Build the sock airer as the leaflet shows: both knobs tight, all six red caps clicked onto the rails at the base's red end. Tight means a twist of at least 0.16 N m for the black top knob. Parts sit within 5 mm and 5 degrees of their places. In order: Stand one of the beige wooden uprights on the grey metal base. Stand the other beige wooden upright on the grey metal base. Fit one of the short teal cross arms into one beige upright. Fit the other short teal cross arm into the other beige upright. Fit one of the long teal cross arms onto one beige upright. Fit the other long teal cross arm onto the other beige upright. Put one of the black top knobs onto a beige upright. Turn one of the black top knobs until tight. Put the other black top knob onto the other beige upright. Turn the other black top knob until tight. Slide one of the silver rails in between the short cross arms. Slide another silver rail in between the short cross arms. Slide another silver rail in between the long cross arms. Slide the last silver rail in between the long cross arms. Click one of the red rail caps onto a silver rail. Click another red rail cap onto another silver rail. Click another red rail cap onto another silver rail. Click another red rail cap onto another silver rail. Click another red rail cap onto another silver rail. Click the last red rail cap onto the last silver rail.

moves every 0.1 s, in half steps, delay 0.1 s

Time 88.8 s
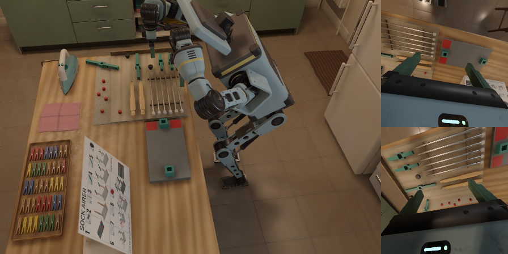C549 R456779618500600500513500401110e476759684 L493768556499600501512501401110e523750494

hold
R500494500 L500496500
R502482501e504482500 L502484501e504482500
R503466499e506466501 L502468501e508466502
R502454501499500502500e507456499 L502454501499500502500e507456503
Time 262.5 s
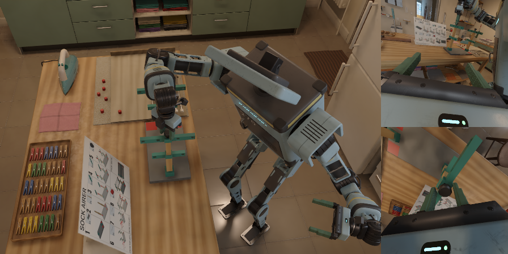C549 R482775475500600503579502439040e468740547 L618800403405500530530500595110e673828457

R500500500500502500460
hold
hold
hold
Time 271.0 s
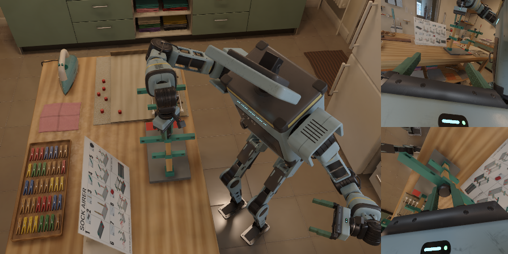C549 R482776475500600503438503422029e471730549 L618800403405500530530500595110e673828457

R498500499497606505500
R498500499497606505500
R498500499497604505500e510476502
R498500499499606506500
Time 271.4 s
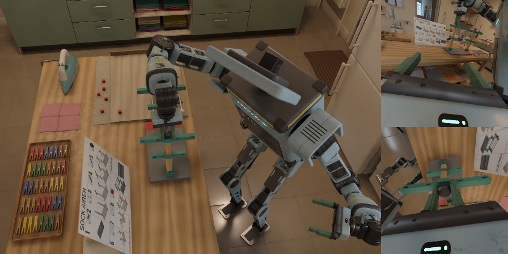C549 R482776475499600503401500488029e473726550 L618800403405500530530500595110e674829457

R498500499499606506500
R497502501500606504500e513476501
R497502501500604504500
R497502501499606506500
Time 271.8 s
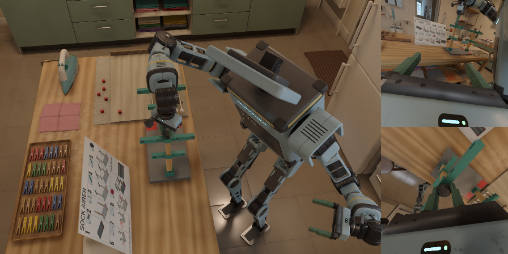C549 R482776474500600503421498561029e475721550 L618800403405500530530500595110e673828457

R500502500500604504500
R500500500500594504500
R500500500501572503500
R499500502501558503500e501500498
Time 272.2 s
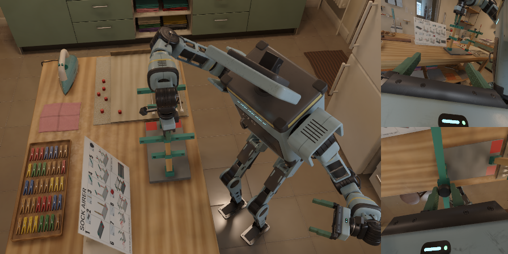C549 R482776474499600503484497599029e477717550 L618800403405500530530500595110e673828457

R497500501501552503500
R497500501501540503500
R500500500502520501500
hold
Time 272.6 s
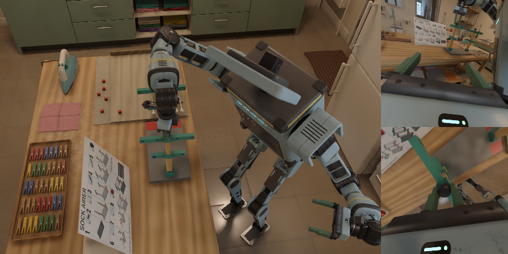C549 R482776474499600504521497598029e478717550 L618800403405500530530500595110e673828457

R499500502500502500500
hold
hold
hold
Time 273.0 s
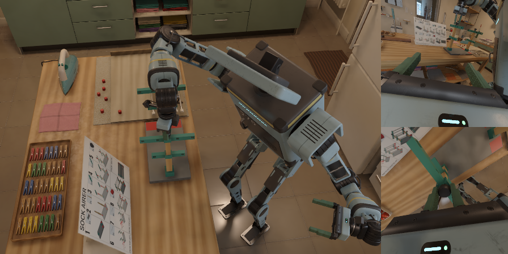C549 R482776475499600503523497597029e478717550 L618800403405500530530500595110e673828457

R498500499502496501500
R498500499502492501500
R500500500500494500500
hold
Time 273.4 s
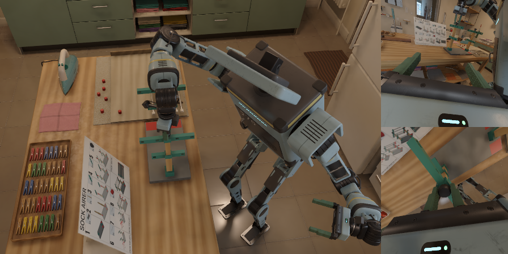C549 R482776474499600504520496598029e478717550 L618800403405500530530500595110e673828457

hold
hold
R500500500500500500518
hold
hold
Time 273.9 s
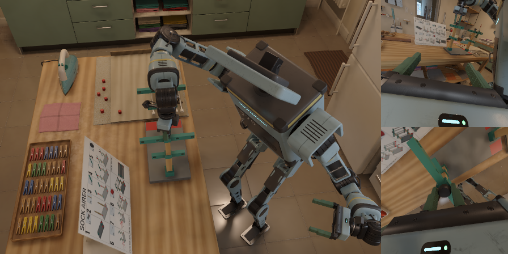C549 R482776475499600504519497598038e478717550 L618800403405500530530500595110e673828457

hold
R500488500
R501464498
R501448498
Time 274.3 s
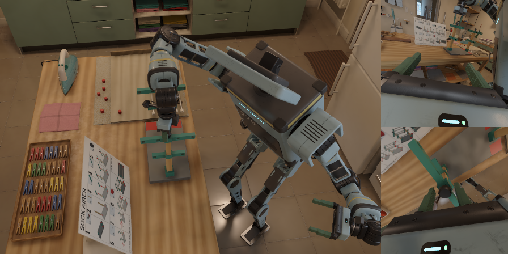C549 R482775475499600504519497598047e478717550 L618800403405500530530500595110e673828457

R501448498
R501464498
R501484498
hold
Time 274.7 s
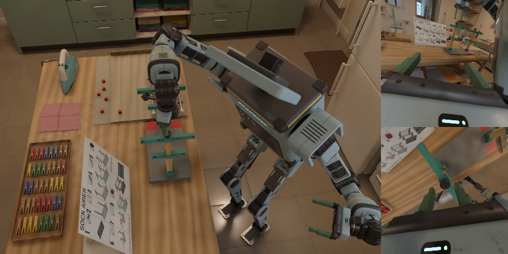C549 R482765474499600503520497598047e480713550 L618800403405500530530500595110e673828457

hold
hold
B500500497
B500501487
B500503472
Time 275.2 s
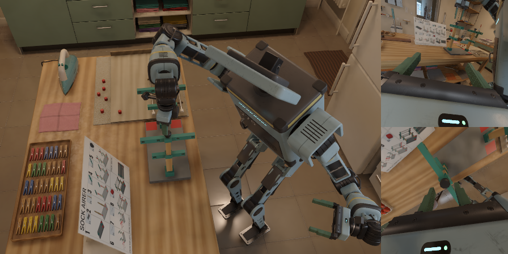C549 R482764474499600504520497598047e480713550 L618800403405500531531500595110e673828457

B500504457
B501505446
B501505437
B501506430
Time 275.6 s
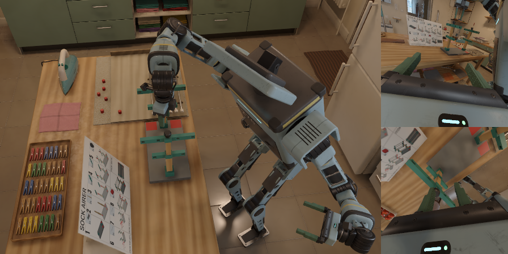C549 R478764487499600504531497595047e485713562 L605800400409500541541500591110e666828447

B500506427
B500506426
B501506430
B501506436
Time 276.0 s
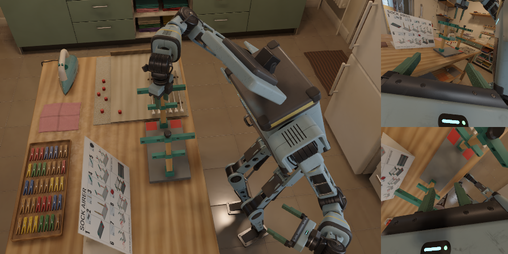C549 R476764511500600504551497586047e499713583 L581800399420500560560500580110e651828432

B500505446
B500503458
B500502471
B500501486
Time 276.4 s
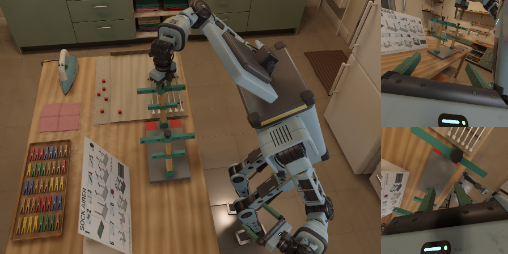C549 R477764530500600504564497577047e512713597 L562800402431500573573500569110e637828423

hold
hold
hold
hold
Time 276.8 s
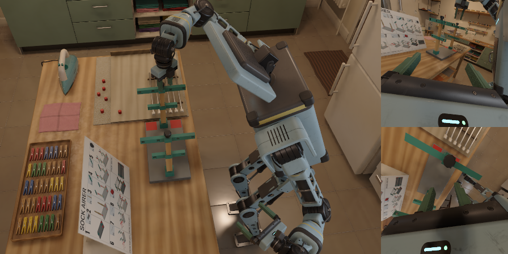C549 R478764533501600504566497575047e514713599 L559800403433500574574500567110e635828422

hold
R477496511500490500500
R452490524500476500500
R427486539500464500500
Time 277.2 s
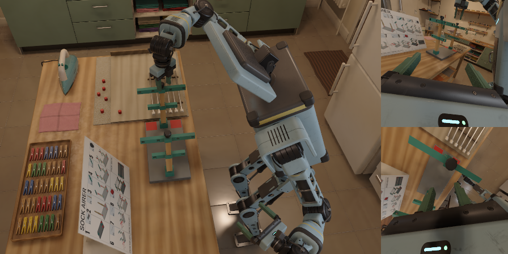C549 R474764534500600504562497578047e514714599 L559800403433500574574500567110e635828422

R411486549500454500500
R404492559500446500500
R408500565500440500500
R419512571500436500500
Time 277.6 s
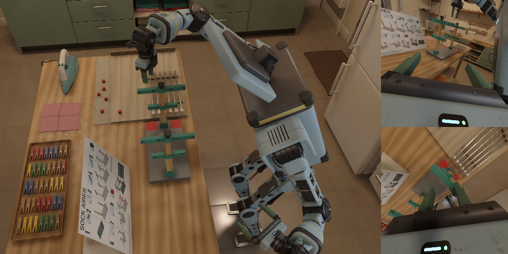C549 R456761545500600503531497595047e510719598 L559800403433500574574500567110e635828422

R433524575500436500500
R447536577500436500500
R462546577500436500500
R477558579500436500500e507530547
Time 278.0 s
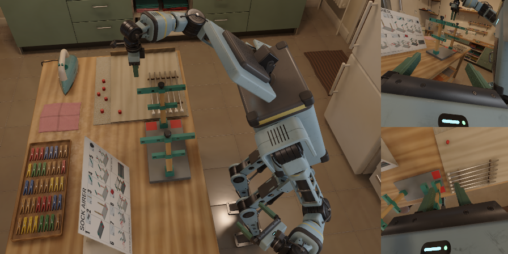C549 R442767561500600502483498599047e506727600 L559800403433500574574500567110e635828422

R490568579500438500500
R502576580500438500500
R511584580500438500500
R518586581500438500500
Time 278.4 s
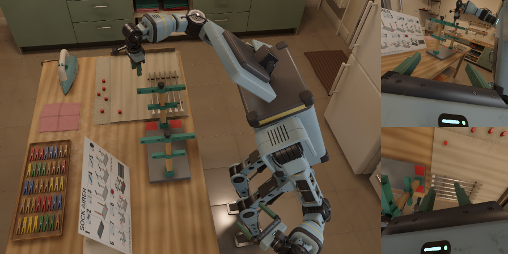C549 R441783578499600502441498581047e508735612 L559800403433500574574500567110e635828422

R520588580500438500500
R521586578498440499500
R521588578498440499500
R519588579500440500500
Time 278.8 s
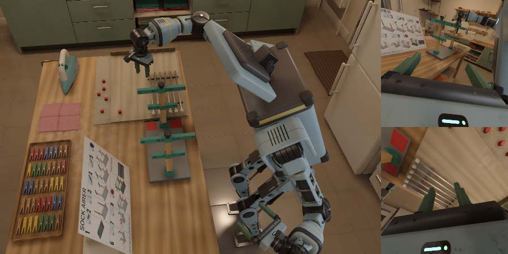C549 R445801596499600501411499546047e515745626 L559800403433500574574500567110e635828422

R519586579501440498500e532532537
R518582575501444498500
R517574567500448500500
R515560553500460500500
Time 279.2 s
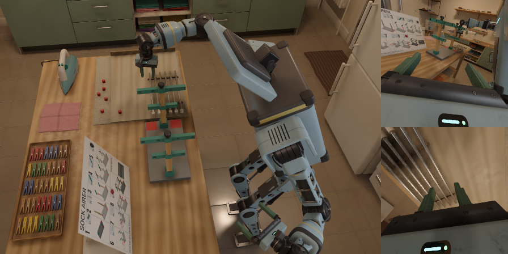C549 R449820612500600500400500505047e522753635 L559800403433500574574500567110e635828422

R509538537500472500500
R505518518500486500500
R502506505
hold
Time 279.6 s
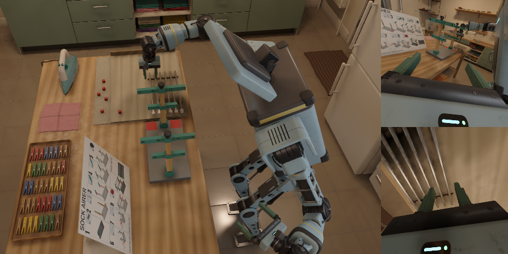C549 R451827619500600500401500487047e525757638 L559800403433500574574500567110e635828422

hold
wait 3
R500522496500498500474
R497546492498498499500
R499562493
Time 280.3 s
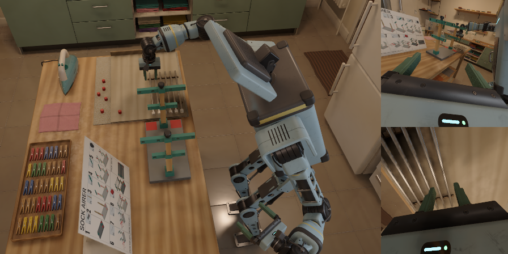C549 R451830618500600500401500486037e524757637 L559800403433500574574500567110e635828422

R499564493
R500558496
R499544497
R500524500
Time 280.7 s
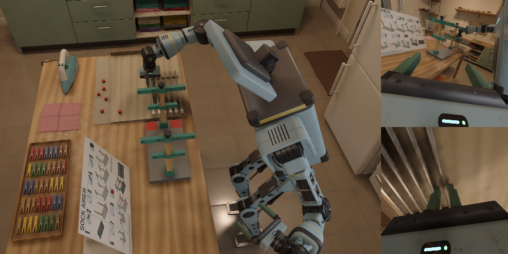C549 R451843617500600499401500486021e522762635 L559800403433500574574500567110e635828422

hold
hold
R500500500500500500479
hold
hold
